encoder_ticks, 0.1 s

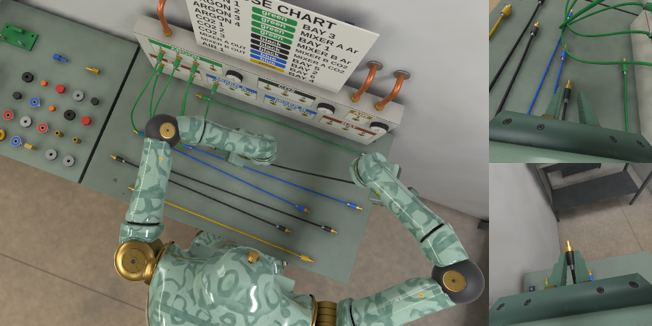R joints 143 36 -135 110 -127 122 -75, 476 -341 1039, 0 -64 -76, -100 -1 0, 15. L joints 107 16 -118 99 -139 129 -55, 462 189 880, -1 65 -76, 100 1 -1, 28. Torso joints 266. Base. Camera 254 35 2072, 15 5 -99, 35 -94 0
3673,2457,508,3298,604,3438,1190,15,3271,2231,704,3172,464,3520,1422,28,266,0,0,2048

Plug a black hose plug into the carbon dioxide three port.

3672,2456,508,3298,604,3438,1191,0,3267,2232,704,3171,461,3515,1424,28,266,0,0,2048
